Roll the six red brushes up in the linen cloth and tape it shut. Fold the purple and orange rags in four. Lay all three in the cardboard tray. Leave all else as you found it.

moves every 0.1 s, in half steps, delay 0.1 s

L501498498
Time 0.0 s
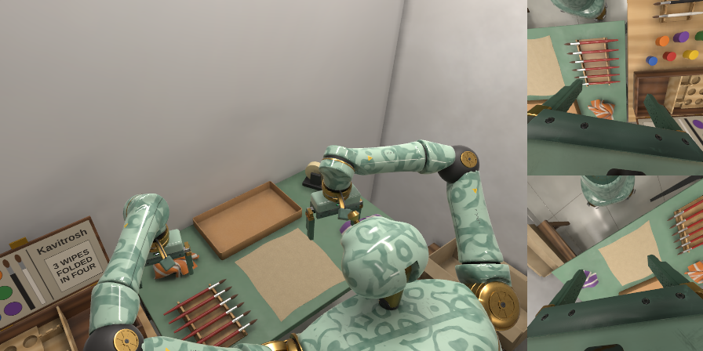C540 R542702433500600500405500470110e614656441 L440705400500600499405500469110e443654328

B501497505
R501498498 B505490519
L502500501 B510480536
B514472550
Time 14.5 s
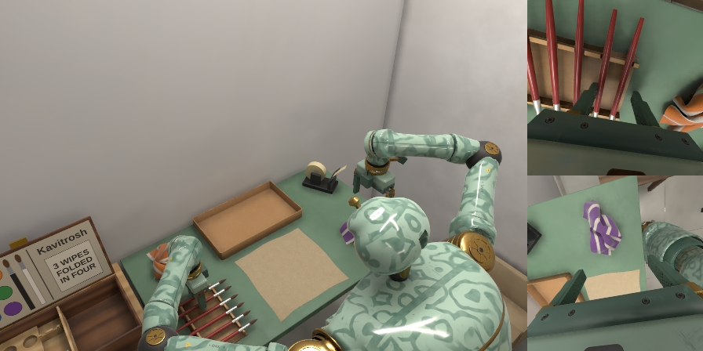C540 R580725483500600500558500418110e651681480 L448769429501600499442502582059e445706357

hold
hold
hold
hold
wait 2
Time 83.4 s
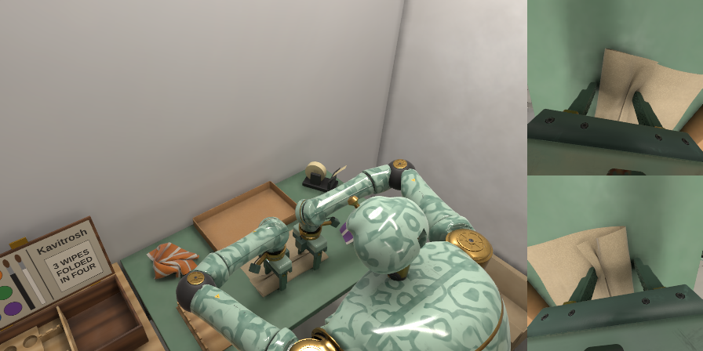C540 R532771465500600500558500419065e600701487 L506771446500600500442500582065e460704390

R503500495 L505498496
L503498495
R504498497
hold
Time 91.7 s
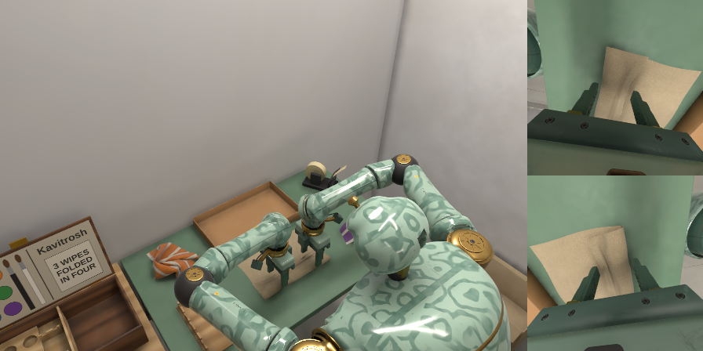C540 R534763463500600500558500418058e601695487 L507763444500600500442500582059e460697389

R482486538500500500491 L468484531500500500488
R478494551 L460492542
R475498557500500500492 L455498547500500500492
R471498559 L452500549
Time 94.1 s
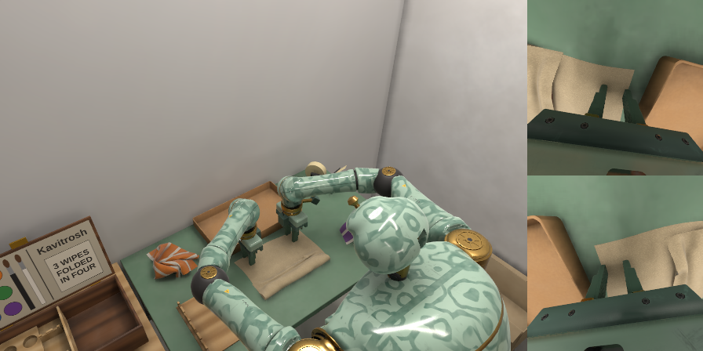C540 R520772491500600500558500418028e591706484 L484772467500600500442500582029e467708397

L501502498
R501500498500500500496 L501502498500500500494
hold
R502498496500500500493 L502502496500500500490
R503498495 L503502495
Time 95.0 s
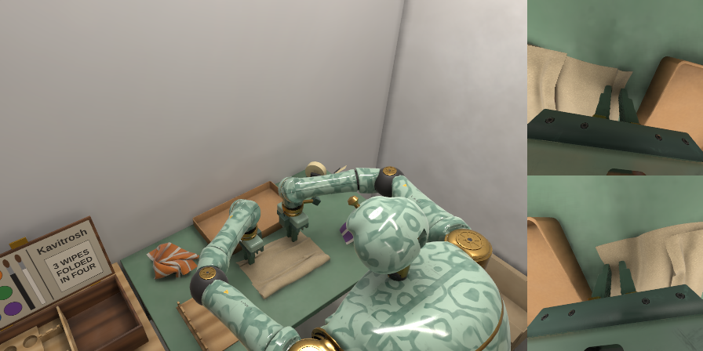C540 R521772490500600500558500418011e592705485 L485772467500600500442500582011e466708397

R504500497500500500497 L505502496500500500497
R505500496 L505502494
R503498495500500500497 L504502493500500500497
R502498496 L503502495
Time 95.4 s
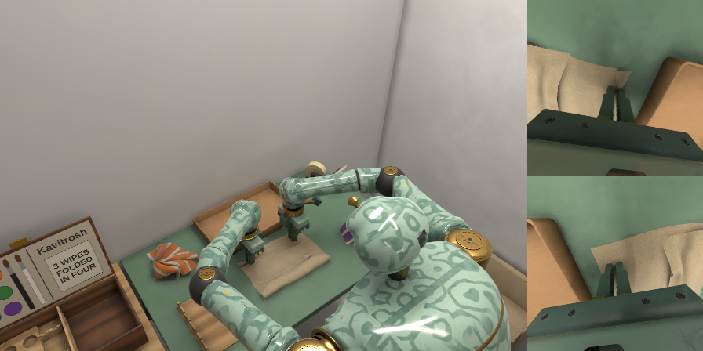C540 R521772490500600500558500418000e593705485 L486772466500600500442500582002e466708396

R502500496500500500507 L502502496500500500505
L502502496
hold
hold
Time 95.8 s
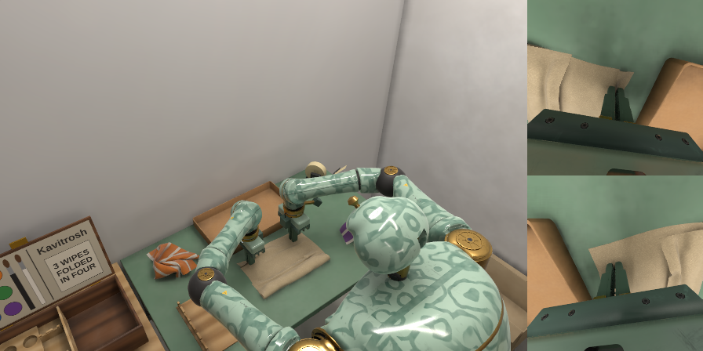C540 R522772489500600500558500418004e593705485 L486772465499600500442499582004e465708396

R501498498500500500495 L501502498498500499495
hold
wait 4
R500496500
R500492500500500500514
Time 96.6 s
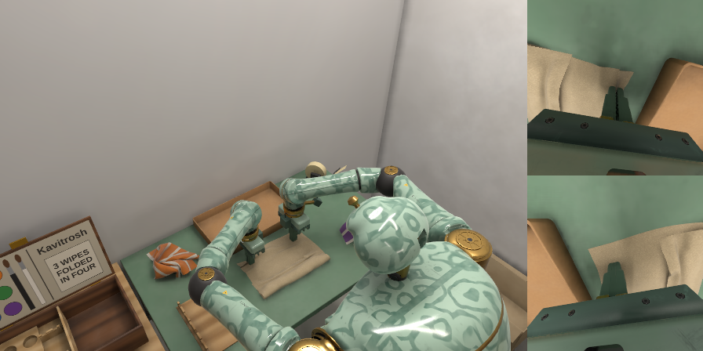C540 R522772489500600500558500418000e593705485 L486772465500600500442500582002e466708396

R498494504
R496496507500500500528
R494498508
R494500508
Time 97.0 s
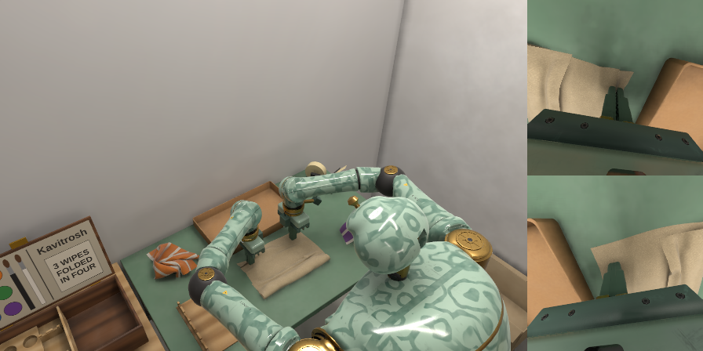C540 R521771490500600500558500418000e592705485 L486772465500600500442500582002e466708396

R495502504
R499504502
R500506500
R501506498
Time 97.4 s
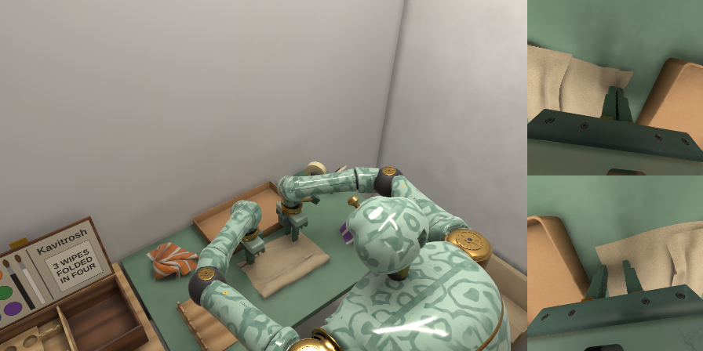C540 R520772491500600500558500418028e591706485 L486772465500600500442500582002e466708396

R501504498
hold
hold
R501502498500500500495
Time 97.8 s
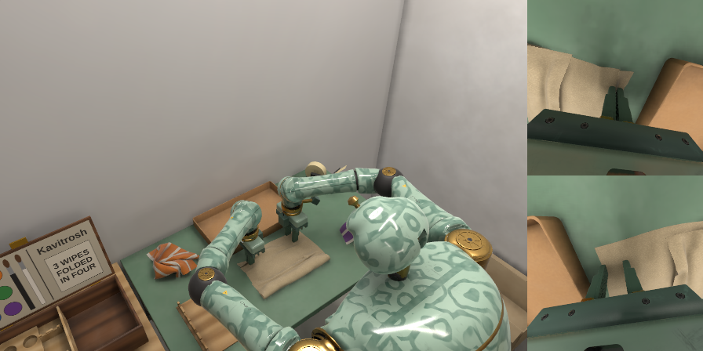C540 R520772491500600500558500418028e591706485 L486772465500600500442500582002e466708396

R502502496500500500490
R503502495
R505502496500500500497
R505502496
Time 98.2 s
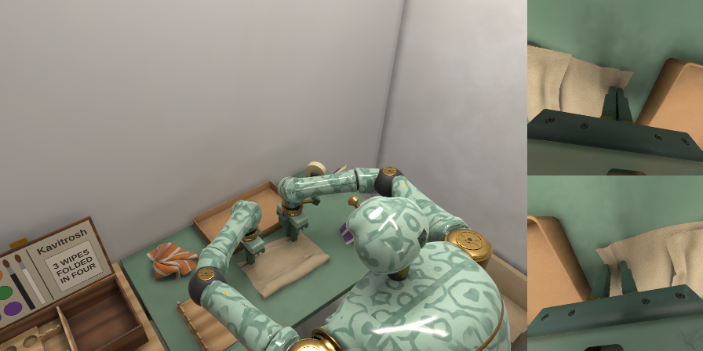C540 R521772491500600500558500419015e592706485 L486772465500600500442500582002e466708396

R505502496500500500496
hold
R504502497500500500497
R505502496e502494501
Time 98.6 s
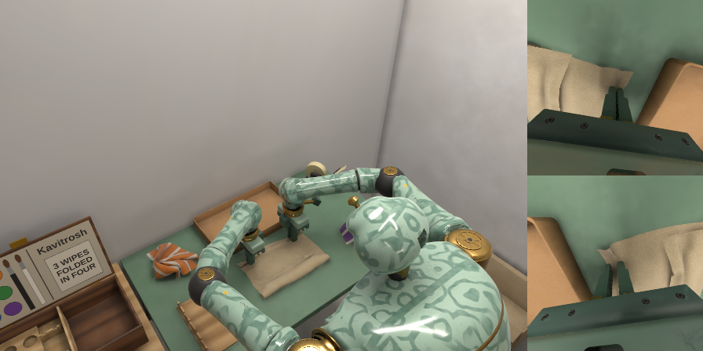C540 R521772490500600500558500419007e593706485 L486772465500600500442500582002e466708396

R505502496498500499497
hold
R502502496500500500505
hold
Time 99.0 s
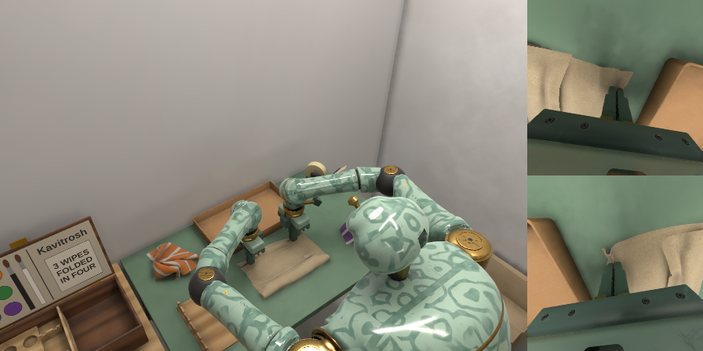C540 R522772489500600500558500419004e593705485 L486772465500600500442500582002e466708396

R504502497500500500495
hold
R500502500
R500502500
hold
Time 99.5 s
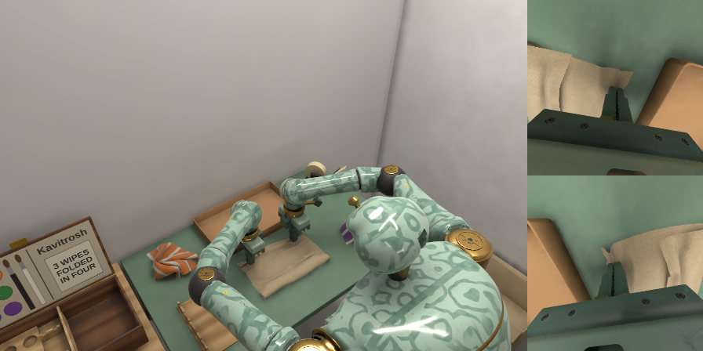C540 R522772489500600500558500419002e593705485 L486772465500600500442500582002e466708396

hold
R505490496 L503490495
R506478492 L507480490
R507470490 L508472489
R508470489 L506470488
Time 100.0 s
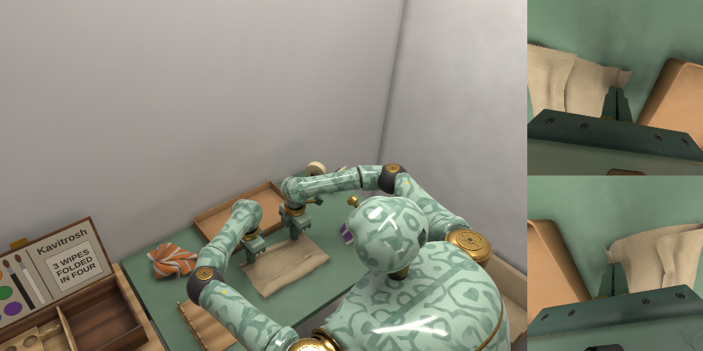C540 R523769488500600500558500419002e594702486 L487769464500600500442500582002e464705395

R509470491 L507470490
R510470489 L508472489
R510472485 L510472485502500501500
R512472481502500501500 L512472481
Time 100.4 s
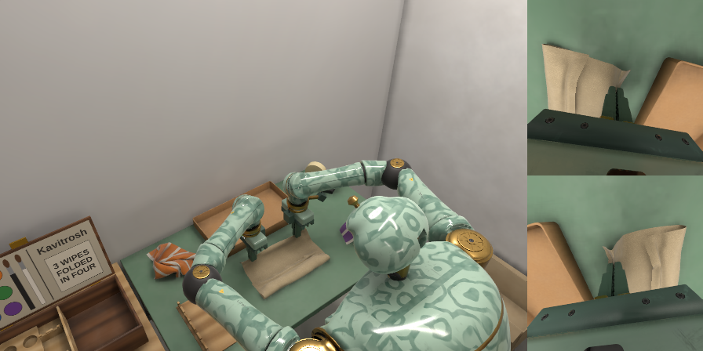C540 R525762486500600500558500419002e597698486 L488763461499600500442499582002e463701393

R516472479504500502500 L514472478504500502500
R518472478505502503500 L517472477504500502500
R518474473505500503500 L517474475505500503500
R518476473504500502500 L518476473504500505500
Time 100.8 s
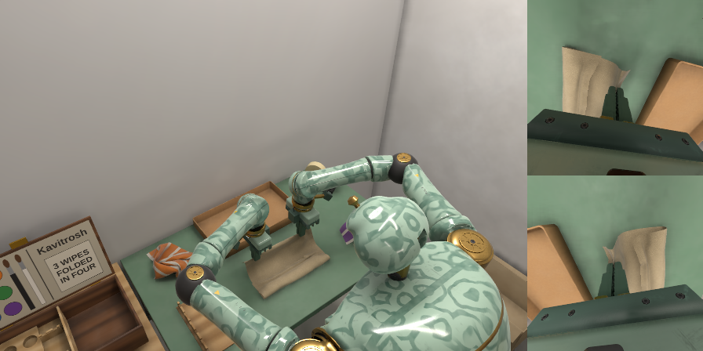C540 R528756481497600504558505419002e601694487 L492757457498600504442495582002e460697389

R519480472504500502500 L519478472504500505500
R521482473505500503500 L519482472504500505500
R522488471506500505500 L520486470505500503500
R523490469506500505500 L523490469507500504500
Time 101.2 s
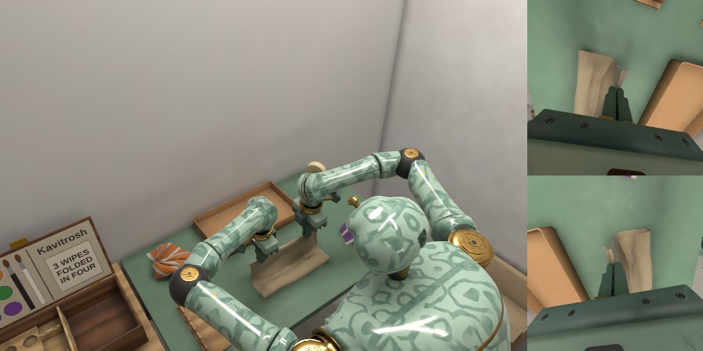C540 R532753475494599508557510419002e606690488 L496753451494599508443490581002e458693386

R524494467507500504500 L524494467506500505500
R523496469509500505500 L522496466506500505500
R523500469509500505500 L521500468508500506500
R520504470507500504500 L520504470508500506500
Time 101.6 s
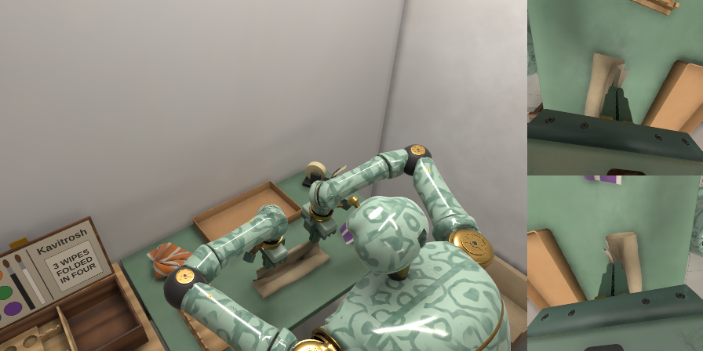C540 R537752468490598514557517420002e609688488 L501752444490598514443483580002e456691383

R519508472506500505500 L519508472506500505500
R521510473508500506500 L518510473506500505500
R520514474509500505500 L520512474508500506500
R517514475509500505500 L517514475508500506500
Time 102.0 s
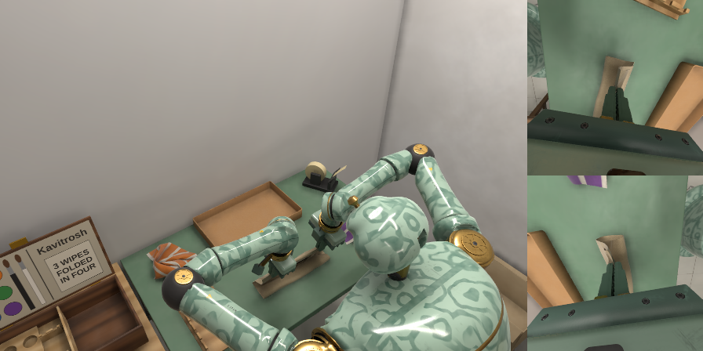C540 R541754462486597520556525421002e610688488 L505754438486597520444475579002e456690383

R516516479507500504500 L514518478507500504500
R513518484505500503500 L512518481505500503500
R509520487505500503500 L510520485504500505500
R509522487505500503500 L509522487504500505500
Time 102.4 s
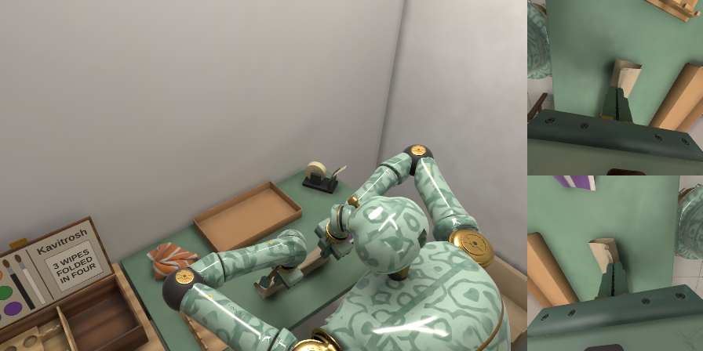C540 R544758458483595525555530422002e609689488 L508758434483595525445470578002e456692383

R509522487505500503500 L508522489504500505500
R508520489504500505500 L506520489504500505500
R505512494 L504512493
R504504497502500501500 L504504497502500501500
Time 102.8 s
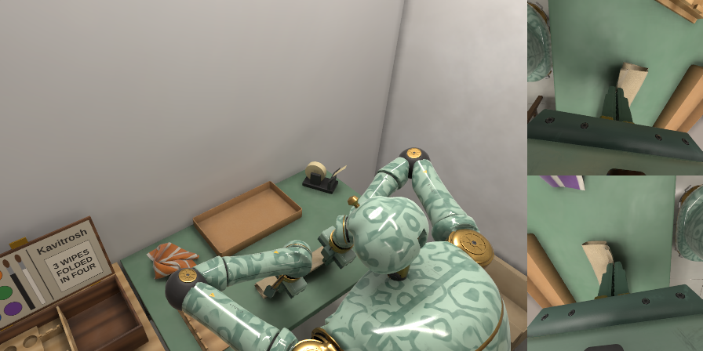C540 R545762456480594527554534423002e608692488 L509763432480594527446466577002e457694385

hold
hold
R501506498502500501500 L500506496502500501500
R501514494 L502512492
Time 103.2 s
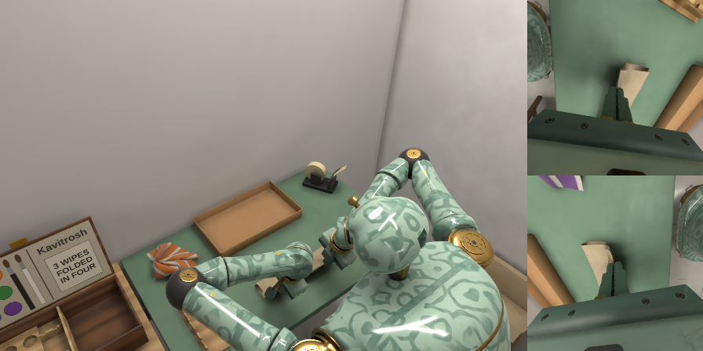C540 R545763456480594528554534423002e607692488 L509763432480594528446465577002e457694385

R502516492504500502500 L502516492504500502500
R503516495 L503516490
R503516495504500502500 L505516491504500502500
R504516493504500502510 L504516493503500504510
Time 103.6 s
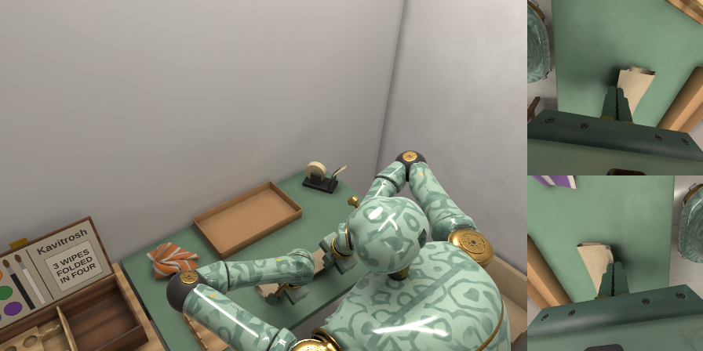C540 R546767455479593530554537424002e605695488 L510767430479593530446463576002e457697385

R505510491502500501508 L503510490501500503508
R506502492500500500510 L505502491500500500508
R507498490 L506500489
R507496490 L507498490
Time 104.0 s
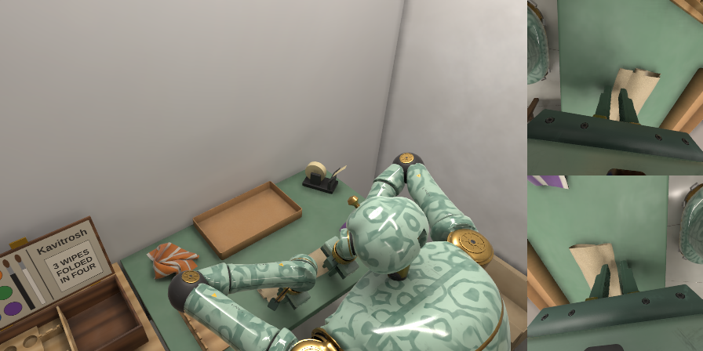C540 R547768453479593531554537424020e604695488 L511768428478593531446463576020e457697386

R505490491 L506490492
R505482491 L506480492
R507478490 L507476490
R507478490 L507478490
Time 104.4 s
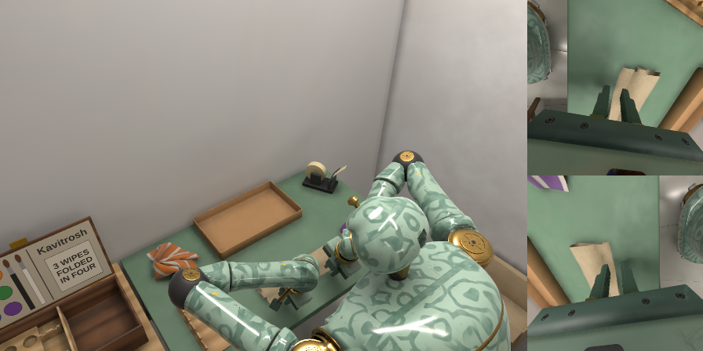C540 R548765451478593531554537424020e604692488 L512765426478593531446463576020e458694386

R506478492 L506478492
R506478492 L506478492
L504486493
R502494496
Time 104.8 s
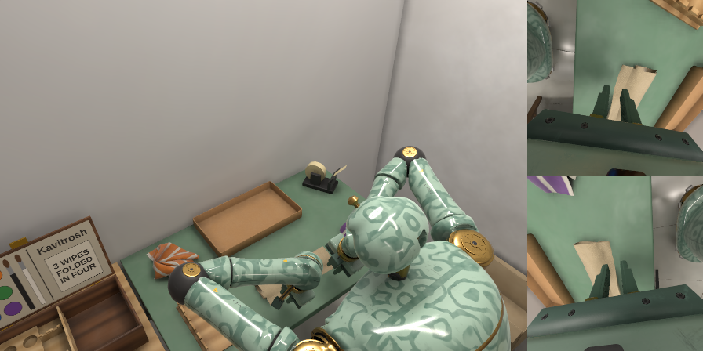C540 R549761450478593531554538424020e604688487 L513761425478593531446462576020e458690386

L500500500
hold
R500500500498500499504 L500500500498500499504
R499504502489500492500 L499502502489500492500
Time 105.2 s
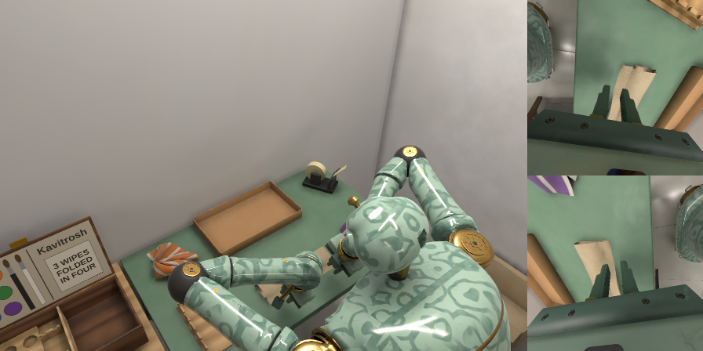C540 R549761450479593530554537424024e604688487 L513761425479593530446463576024e458690386

R496508503477500483503 L498506504477500483503
R495508504472500481500 L497508505472500481500
R496506503470500480503 L498508504470500480504
R498506504470500480500 L498506504471500478500
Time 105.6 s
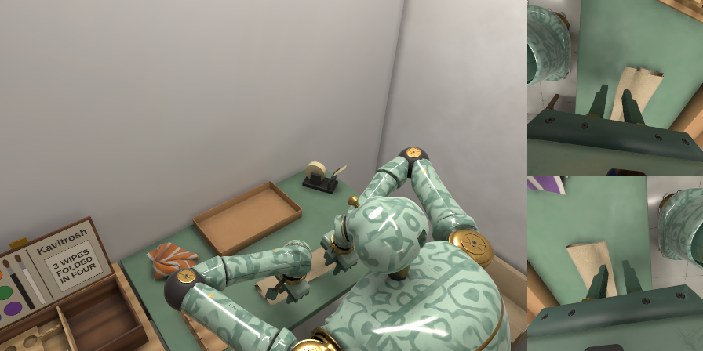C540 R549763451492599512557514419030e608691488 L513763426492599511443486581031e456694383

R496508503470500480504 L496508503471500478503
R496508503472500481500 L498508504473500479500
R498508504473500482500 L498508504474500480500
R498512504481500488500 L499512502482500486500
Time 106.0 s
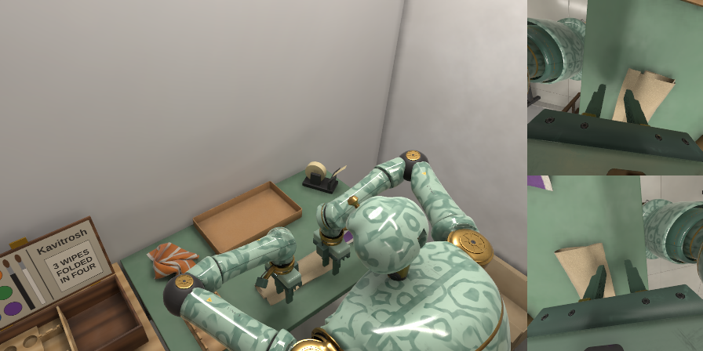C540 R548765451508599490558487419034e607695489 L512765427508599490443513581034e455698383

R497516501491500495500 L499518502491500495500
R500520500 L500520500
R500518500 L500518500500500500500
R500514500 L500514500
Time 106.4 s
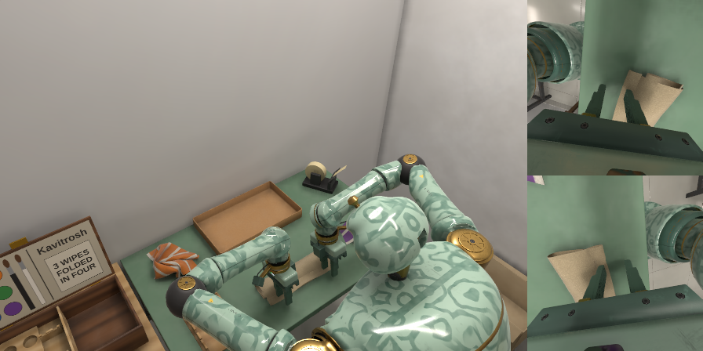C540 R548769452510598486557483420034e606698489 L512769427510598485443518580034e456701384

R500510500 L498510499
hold
L501500498
hold
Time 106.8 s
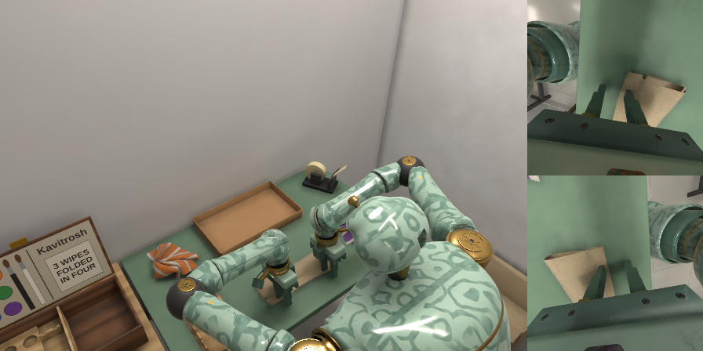C540 R548770452510598486557483420034e606699489 L512770427510598486443518580034e456702384

hold
hold
R502500496 L502500496
R505500494 L505500494
R507500490 L507500490
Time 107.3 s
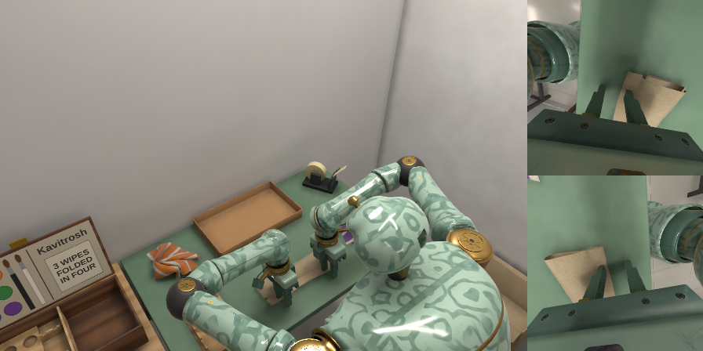C540 R548770451510599486557483420034e607699489 L512771427510598486443518580034e456702384

R508500489 L508500489
R508500489 L508500489
R508498489 L508500489
R509498487 L509500487
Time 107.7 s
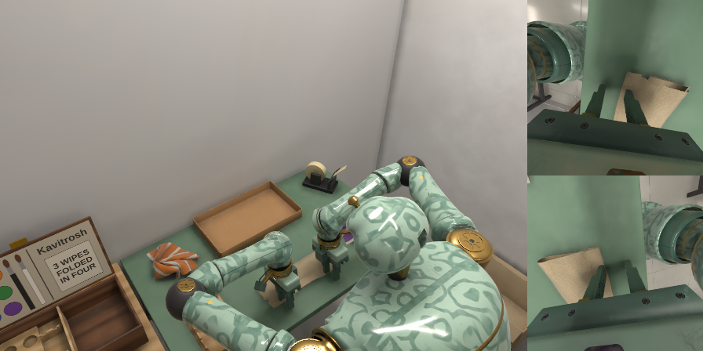C540 R549771449510599486557483420034e607699489 L514771425510598486443517580034e456702384

R509498487 L509500487
hold
R502500496
hold
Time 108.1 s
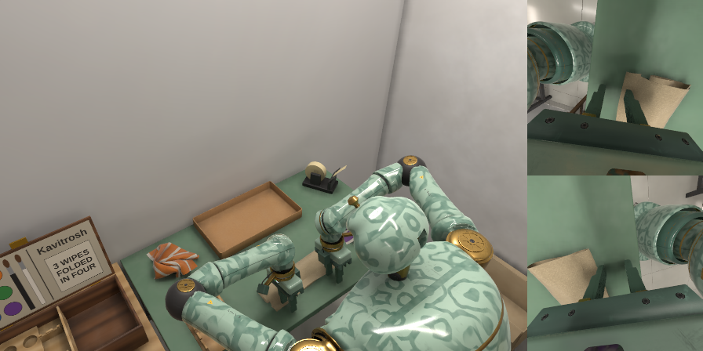C540 R551770447510599486557483420034e607699489 L515771423510598486443517580034e455702383

hold
hold
R500486500502500501500 L501488498502500501500
R501476503504500502500 L498478499505500503500
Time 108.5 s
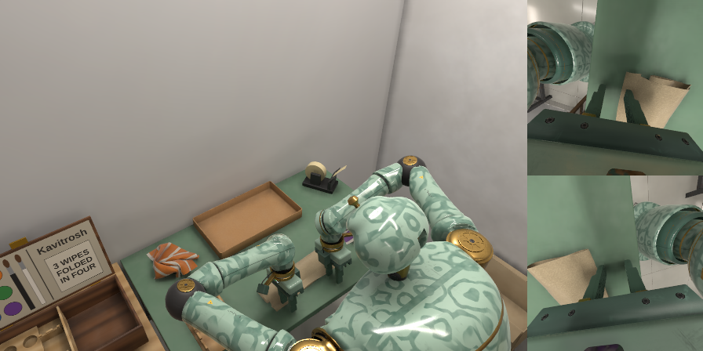C540 R551770447510599486557483420034e607698489 L515770423510598486443517580034e455701383

R501476507505500503500 L495476502506500505500
R497480514507500504500 L488480505506500505500
R493486526506500505500 L482484509505500503500
R493490530506500505500 L476488512507500504500
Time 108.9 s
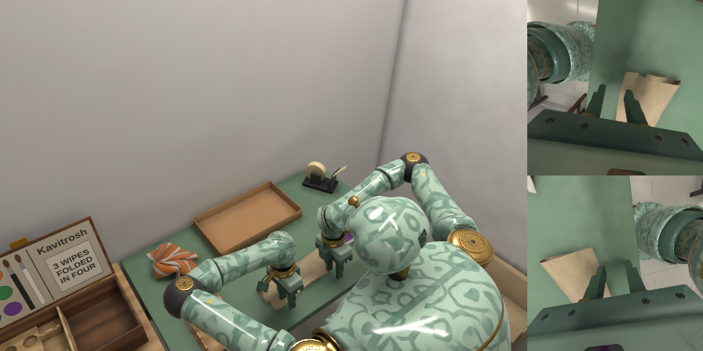C540 R550765450507599490558488419034e609695489 L513766424507599490443512581034e455698382

R494490533507500504500 L475490514506500505500
R493490535507500504500 L476492512506500505500
R493490535506500505500 L476492512506500505500
R493490535506500505500 L476490512506500505500
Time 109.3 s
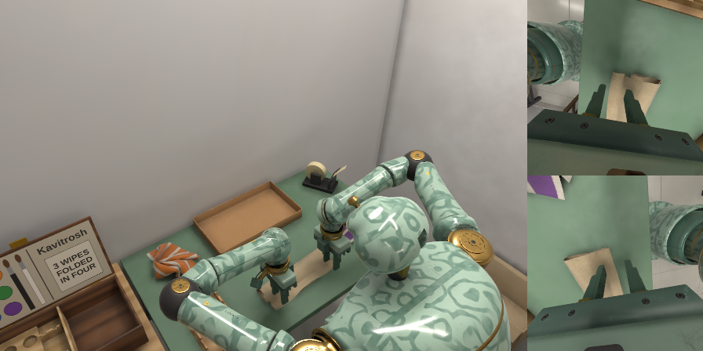C540 R549764457504600495558494419034e612694489 L507764426503600495442506581034e453696379

R493490535509500505500 L476490512507500504500
R493490530507500504500 L476492512507500504500
R495494518 L485494508
R499498506502500501500
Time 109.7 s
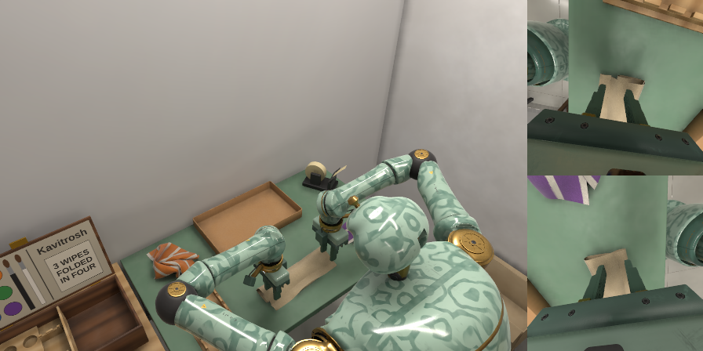C540 R547762464501600499558499419034e614693489 L502762429501600500442501582034e452696377

hold
hold
R500506500500500500497 L500508500500500500497
R501514503500500500496 L497516501500500500496
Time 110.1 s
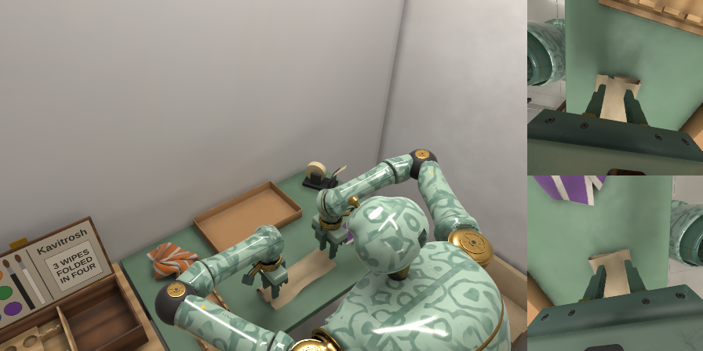C540 R547762465500600500558500419033e614694489 L502762429500600500442500582034e452696377

R500518504 L496518500
R500518504500500500497 L496518500502500501497
R501518503 L497516501
R501518503 L497516501
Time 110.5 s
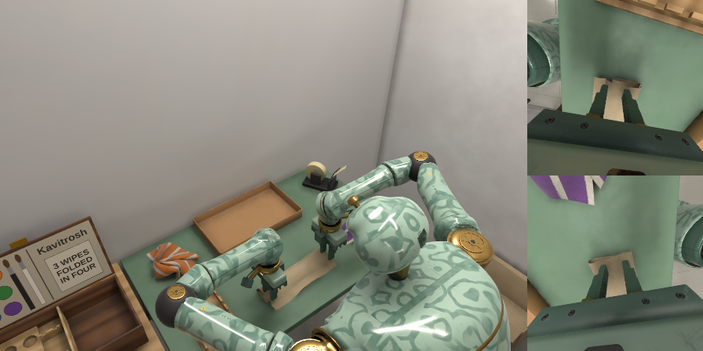C540 R547766466501600500558499419027e614697489 L501766430500600500442500582027e452699377

R500516504 L497516501
R500514504 L497516501
R499512502 L498512499
R500510500 L501508498
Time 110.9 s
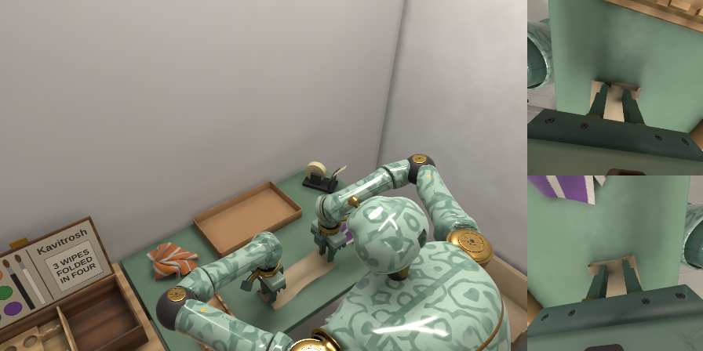C540 R547770467501600500558499419027e614699490 L500770430500600500442500582027e452701377

R501508498 L501508498500500500497
R501506498500500500497 L500508500
hold
R500504500
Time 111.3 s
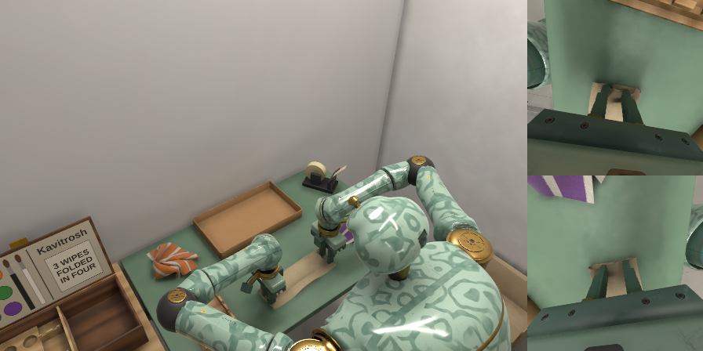C540 R547771467500600500558500419024e613700490 L500771430500600500442500582024e452702377

hold
R501500498
hold
hold
hold
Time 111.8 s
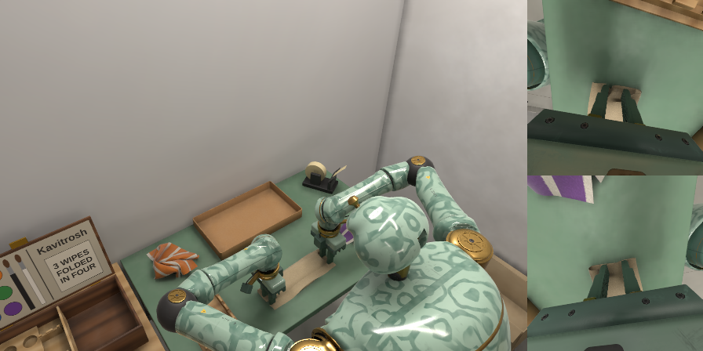C540 R547772467501600500558499419024e613700490 L500772430500600500442500582024e452702377

L500502500
R500502500 L500504500
L501504498
hold
hold
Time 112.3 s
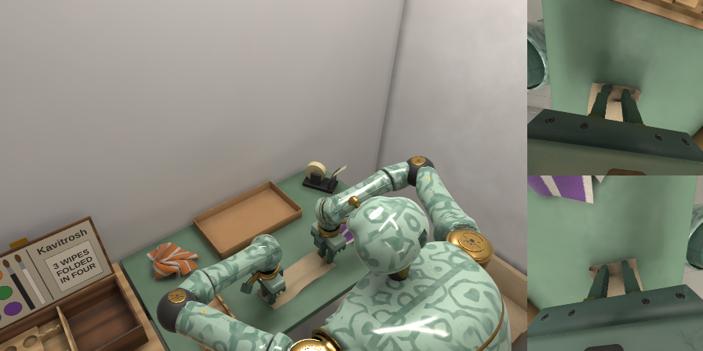C540 R547772467501600500558499419024e613700490 L500772430500600501442499582024e452702377

hold
hold
R500500500502500501496 L500504500498500499496
hold
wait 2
